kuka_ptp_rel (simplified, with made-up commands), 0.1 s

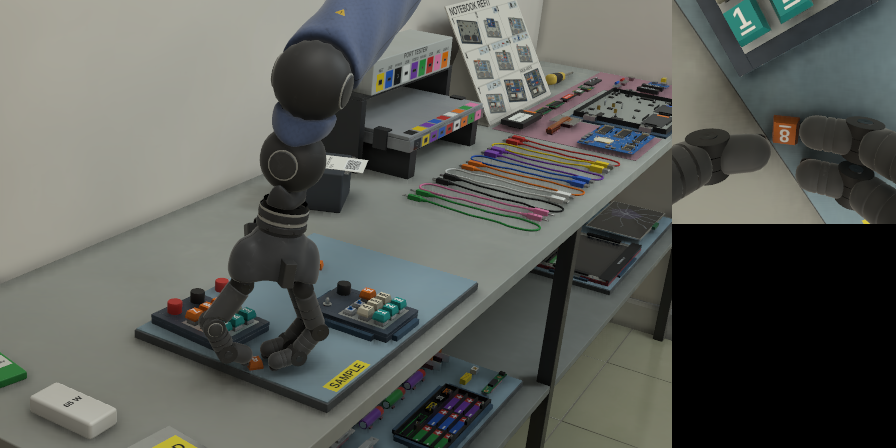R joints 101 -10 -116 93 -58 4 -40, 639 308 28, 8 9 -99, -60 -79 -12, 16, tips 0 -20 158, 15 19 160, -15 19 160. Torso joints 684. Base. Camera 38 1236 654, 44 -82 -37, -86 -50 7

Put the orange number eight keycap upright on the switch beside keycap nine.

PTP_REL {A1 -0.04, A2 -0.03, A3 -0.03, A4 -0.07, A5 0.01, A6 -0.01, A7 -0.03}
